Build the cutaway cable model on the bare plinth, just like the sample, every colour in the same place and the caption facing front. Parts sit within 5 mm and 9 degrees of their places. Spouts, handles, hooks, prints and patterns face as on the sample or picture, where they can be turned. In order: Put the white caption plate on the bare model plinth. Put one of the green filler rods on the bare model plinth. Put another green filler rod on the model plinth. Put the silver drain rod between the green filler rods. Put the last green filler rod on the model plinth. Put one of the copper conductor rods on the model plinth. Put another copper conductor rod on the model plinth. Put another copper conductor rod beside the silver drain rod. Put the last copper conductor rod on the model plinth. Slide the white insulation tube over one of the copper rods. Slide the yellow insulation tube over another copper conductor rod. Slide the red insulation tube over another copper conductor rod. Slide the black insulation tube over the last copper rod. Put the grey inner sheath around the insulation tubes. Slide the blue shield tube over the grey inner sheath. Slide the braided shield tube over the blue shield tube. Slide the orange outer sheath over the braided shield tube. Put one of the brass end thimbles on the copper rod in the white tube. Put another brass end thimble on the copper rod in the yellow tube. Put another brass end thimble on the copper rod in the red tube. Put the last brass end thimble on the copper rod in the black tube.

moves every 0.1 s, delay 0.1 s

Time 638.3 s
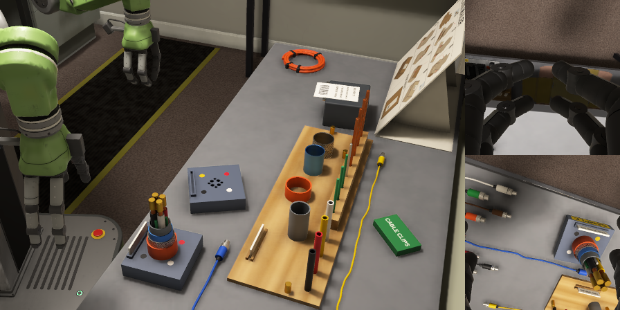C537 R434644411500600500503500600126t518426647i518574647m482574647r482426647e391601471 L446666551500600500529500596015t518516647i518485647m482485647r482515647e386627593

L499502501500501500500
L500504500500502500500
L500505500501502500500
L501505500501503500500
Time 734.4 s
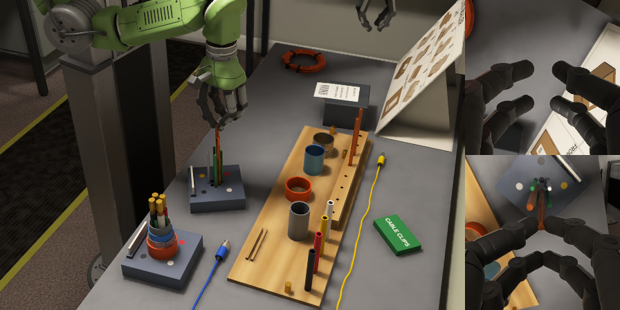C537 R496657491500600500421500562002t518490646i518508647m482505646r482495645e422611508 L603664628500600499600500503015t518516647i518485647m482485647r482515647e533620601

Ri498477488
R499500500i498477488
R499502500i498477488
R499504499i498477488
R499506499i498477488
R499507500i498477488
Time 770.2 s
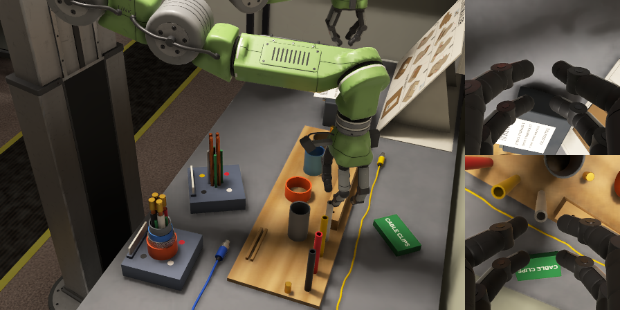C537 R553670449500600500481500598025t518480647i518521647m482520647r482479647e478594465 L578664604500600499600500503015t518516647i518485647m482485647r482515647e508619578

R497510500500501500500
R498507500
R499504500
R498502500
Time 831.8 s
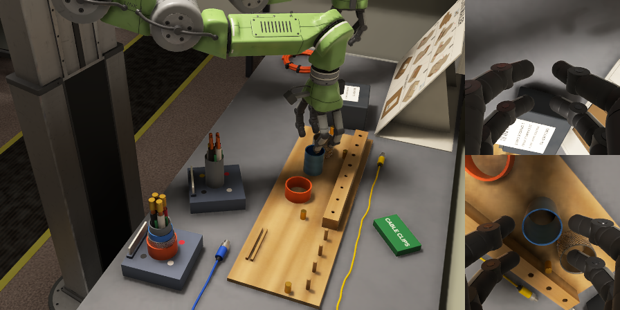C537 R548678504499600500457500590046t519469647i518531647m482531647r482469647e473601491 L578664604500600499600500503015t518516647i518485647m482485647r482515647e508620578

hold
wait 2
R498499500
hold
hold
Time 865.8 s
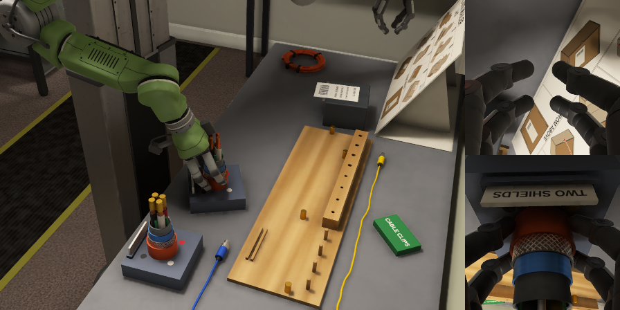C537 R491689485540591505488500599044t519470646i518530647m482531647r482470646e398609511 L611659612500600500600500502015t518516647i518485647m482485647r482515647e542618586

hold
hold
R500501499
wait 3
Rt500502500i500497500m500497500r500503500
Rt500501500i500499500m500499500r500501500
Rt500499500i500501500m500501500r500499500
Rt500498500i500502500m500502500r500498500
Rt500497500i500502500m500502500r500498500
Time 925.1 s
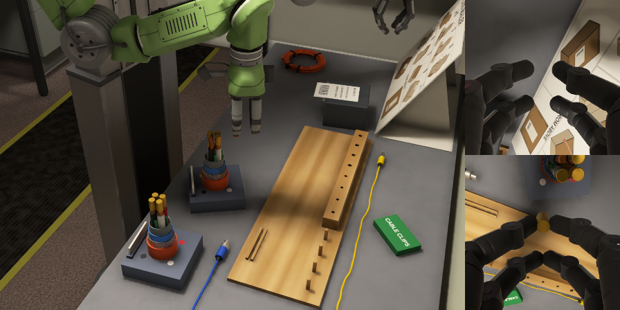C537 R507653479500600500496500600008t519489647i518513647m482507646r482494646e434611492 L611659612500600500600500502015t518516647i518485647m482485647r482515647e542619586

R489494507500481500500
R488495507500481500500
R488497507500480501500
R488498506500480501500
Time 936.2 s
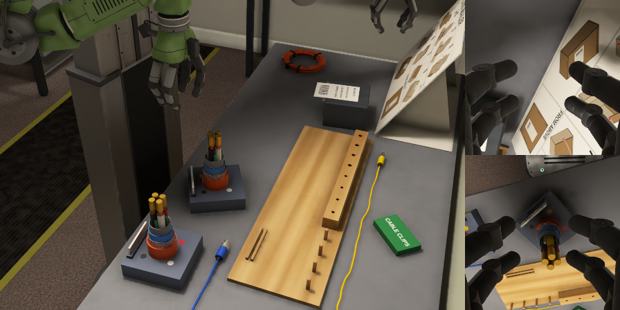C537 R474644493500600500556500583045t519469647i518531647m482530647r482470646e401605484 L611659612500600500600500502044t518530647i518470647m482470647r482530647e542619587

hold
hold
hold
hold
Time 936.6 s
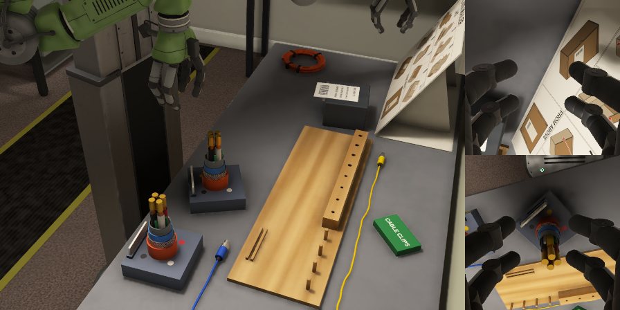C537 R474644493500600500556500583045t519469647i518531647m482530647r482470646e401605484 L611659612500600500600500502044t518530647i518470647m482470647r482530647e542619587

done
